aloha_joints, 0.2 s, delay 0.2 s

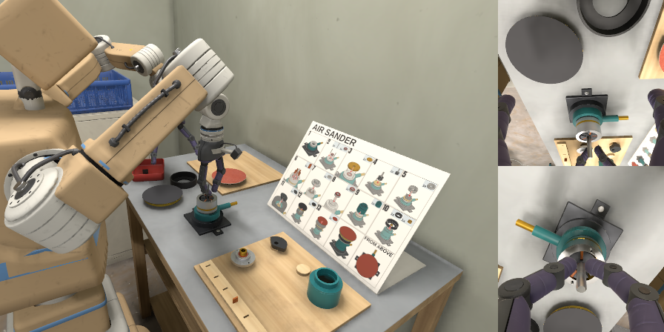R joints 131 -5 -114 83 -67 39 -25, 397 -49 109, 0 0 -100, -91 -40 0, 7, tips 0 -12 146, 0 11 147. L joints 129 36 -106 110 -63 32 -7, 381 155 136, 0 -34 -94, 100 -1 0, 126, tips 0 75 146, 0 -74 147. Torso joints 369. Base. Camera 39 -721 524, 53 74 -41, 83 -56 5
[2.247, 0.626, -1.850, 1.928, -1.092, 0.557, -0.129, 1.00, 0.000, 0.075, 0.146, 0.000, -0.074, 0.147, 2.281, -0.086, -1.996, 1.455, -1.161, 0.688, -0.439, 0.06, 0.000, -0.012, 0.146, 0.000, 0.011, 0.147, 0.369, 0.000, 0.000, 0.000]

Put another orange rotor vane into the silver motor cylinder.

[2.247, 0.624, -1.850, 1.927, -1.092, 0.558, -0.128, 1.00, 0.000, 0.075, 0.146, 0.000, -0.074, 0.147, 2.373, 0.005, -1.956, 1.521, -1.230, 0.749, -0.310, 0.11, 0.000, -0.015, 0.146, 0.000, 0.015, 0.147, 0.369, 0.000, 0.000, 0.000]
